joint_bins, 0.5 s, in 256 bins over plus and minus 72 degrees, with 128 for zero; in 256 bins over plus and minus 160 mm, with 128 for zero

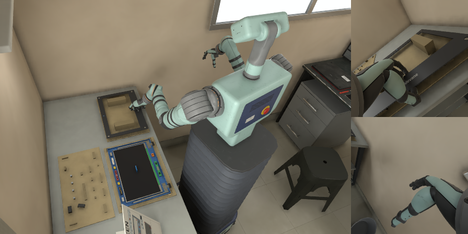R joints 19 18 4 116 56 -120 49, 467 -278 1061, 0 0 -100, 100 0 0, 81, tips 13 -10 103, 18 89 104, 3 90 105. L joints 31 2 -18 56 2 -95 135, 528 203 841, 20 -6 -98, -27 -96 0, 23, tips 13 -15 91, 14 -63 91, 5 -36 54. Torso joints 401. Base. Camera -448 761 2005, 51 -45 -73, -59 -80 9

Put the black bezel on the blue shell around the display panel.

128 128 128 128 128 128 128 255 128 128 128 128 128 128 128 128 128 126 128 132 146 134 112 125 25 128 128 128 128 128 128 128 127 127 128 128 128 128
